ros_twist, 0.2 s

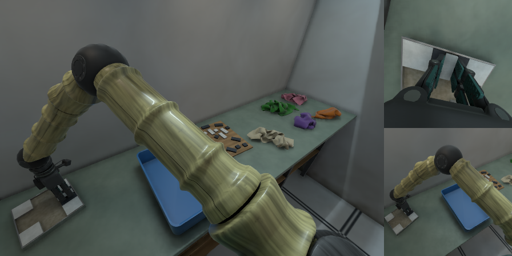R 782 178 43, 0 0 -100, -97 -26 -1, 25. Base. Camera 122 -50 706, 66 -46 -60, -57 -82 0

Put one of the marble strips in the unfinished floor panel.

twist: {linear: {x: 0.005, y: -0.008, z: -0.006}, angular: {x: 0.00, y: 0.00, z: 0.00}}
gripper: {position: 0.020}
cmd_vel: {linear: {x: 0.000, y: 0.000}, angular: {z: 0.00}}
